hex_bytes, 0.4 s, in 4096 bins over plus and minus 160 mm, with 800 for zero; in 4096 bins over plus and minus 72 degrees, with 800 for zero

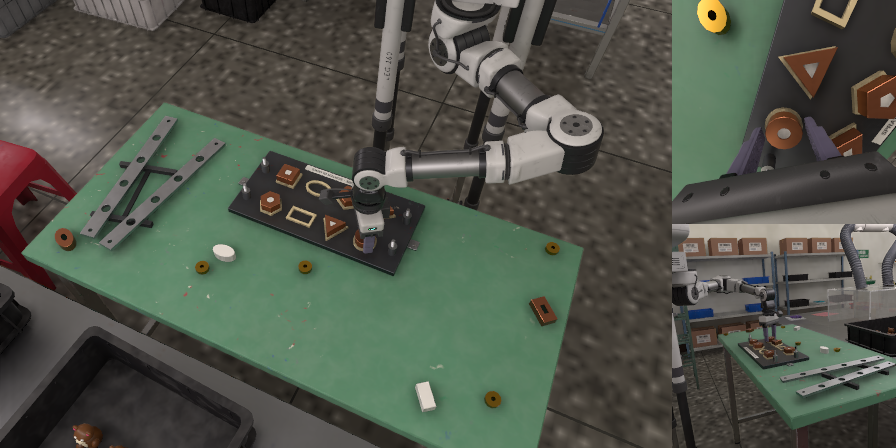R 67 985 671, 0 100 0, -15 0 99, 56. Base. Camera 1023, 0 81 58, 100 0 0

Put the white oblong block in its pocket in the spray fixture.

7D76BC6548008008006EE800800800
